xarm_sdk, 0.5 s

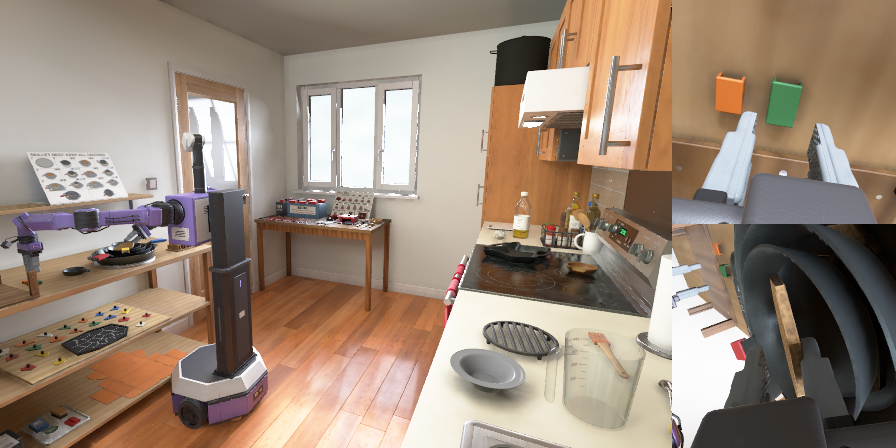R 467 105 103, 8 85 -51, -4 -51 -86, 28. L 526 549 74, 0 0 -100, -100 9 0, 42. Base. Camera -1265 1535 574, 34 -92 -19, -94 -34 0
right.set_servo_cartesian([467.4, 105.2, 102.8, -121.0, 0.0, -5.0])
right.set_gripper_position(252)
left.set_servo_cartesian([526.5, 549.0, 73.8, 180.0, 0.0, -94.9])
left.set_gripper_position(381)
base.move(0.0, 0.0, 0.0)

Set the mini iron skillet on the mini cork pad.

right.set_servo_cartesian([463.9, 74.2, 119.4, -130.8, -0.2, -4.9])
left.set_servo_cartesian([526.3, 549.1, 73.9, 180.0, 0.0, -94.9])
